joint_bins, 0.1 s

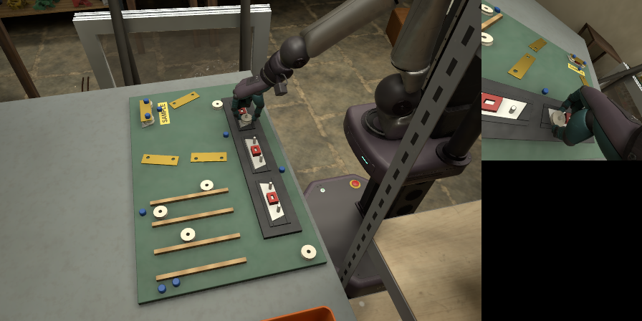R joints 16 3 3 126 -18 15 23, 458 -88 46, 0 0 -100, 94 -34 0, 15, tips 15 26 124, 16 67 125, 6 45 63, -10 43 55, -22 42 51. Torso joints 508. Base. Camera 655 669 737, -15 -65 -75, -97 23 1

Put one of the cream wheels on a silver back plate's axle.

128 128 128 128 128 128 128 1 128 128 128 128 128 128 128 128 128 128 128 128 128 128 128 128 128 128 128
